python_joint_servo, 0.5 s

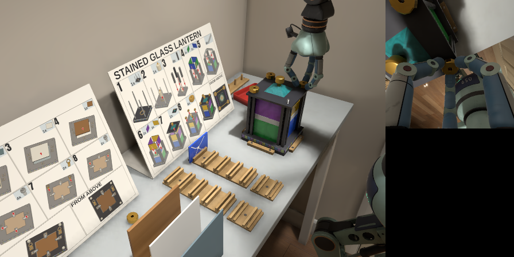R joints 18 -7 133 4 44 138, 273 -91 959, 0 0 -100, -93 -36 0, 20, tips 0 -18 146, 17 8 146, -15 10 146. Torso joints 216. Base. Camera 158 774 1396, 39 -71 -58, -89 -46 -3
arm.servo_j([0.316, -0.123, 2.325, 0.077, 0.776, 2.412])
arm.gripper.move(0.020)
arm.move_thumb(0.000, -0.018, 0.146)
arm.move_index(0.017, 0.008, 0.146)
arm.move_middle(-0.015, 0.010, 0.146)
torso.move(0.216)
base.move(0.000, 0.000, 0.000)

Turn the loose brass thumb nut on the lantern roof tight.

arm.servo_j([0.316, -0.124, 2.323, 0.077, 0.779, 2.422])
arm.gripper.move(0.035)
arm.move_thumb(0.000, -0.027, 0.147)
arm.move_index(0.024, 0.013, 0.147)
arm.move_middle(-0.023, 0.014, 0.147)
